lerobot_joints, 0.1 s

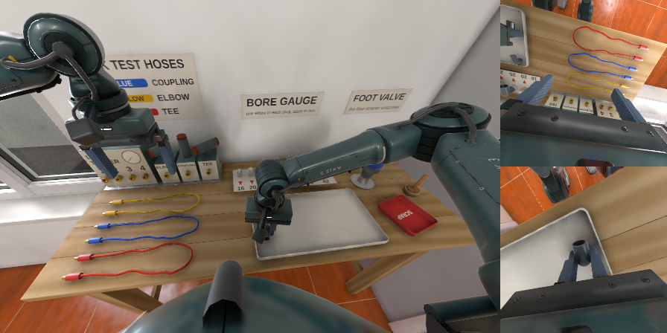R joints 95 29 -111 120 -96 72 -78, 346 -79 29, 1 -1 -100, 18 98 -1, 23. L joints 110 49 -88 113 -71 100 -114, 391 187 247, 0 0 -100, 0 100 0, 110. Torso joints 344. Base. Camera 113 -9 480, 75 -8 -66, -11 -99 0
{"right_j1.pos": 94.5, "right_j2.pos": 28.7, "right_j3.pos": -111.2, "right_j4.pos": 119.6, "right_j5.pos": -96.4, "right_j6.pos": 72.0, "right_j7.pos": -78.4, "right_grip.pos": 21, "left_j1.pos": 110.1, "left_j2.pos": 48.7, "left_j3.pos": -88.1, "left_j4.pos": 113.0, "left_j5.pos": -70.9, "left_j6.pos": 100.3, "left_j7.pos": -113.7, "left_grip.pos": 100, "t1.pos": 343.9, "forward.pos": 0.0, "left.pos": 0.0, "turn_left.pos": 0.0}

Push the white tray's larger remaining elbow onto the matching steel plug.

{"right_j1.pos": 95.9, "right_j2.pos": 29.0, "right_j3.pos": -109.8, "right_j4.pos": 119.4, "right_j5.pos": -94.2, "right_j6.pos": 73.2, "right_j7.pos": -79.4, "right_grip.pos": 0, "left_j1.pos": 110.1, "left_j2.pos": 48.8, "left_j3.pos": -88.0, "left_j4.pos": 113.1, "left_j5.pos": -70.9, "left_j6.pos": 100.2, "left_j7.pos": -113.7, "left_grip.pos": 100, "t1.pos": 344.0, "forward.pos": 0.0, "left.pos": -0.1, "turn_left.pos": 0.0}
